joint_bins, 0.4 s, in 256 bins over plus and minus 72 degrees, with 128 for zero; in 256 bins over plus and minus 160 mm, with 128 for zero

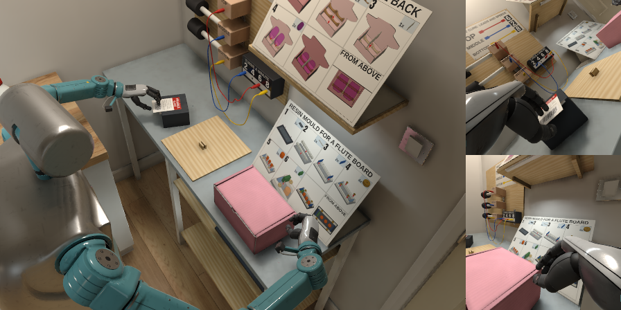R joints 50 44 -35 66 113 -51 -24, 612 -260 150, 3 71 -71, 91 27 30, 9, tips 15 35 124, 21 58 126, 4 58 125. L joints 23 70 -32 66 -19 33 83, 538 519 84, 49 -20 -85, -78 32 -53, 29, tips 15 -24 124, 21 -69 125, 4 -69 125. Torso joints 306. Base. Camera 75 -705 1204, 39 55 -74, 83 -56 2

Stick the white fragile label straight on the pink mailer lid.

128 128 128 128 128 128 128 22 128 128 128 128 128 128 128 128 128 128 128 128 128 128 128 128 57 128 125 128 128 130 128 128 131 128 128 128 128 128
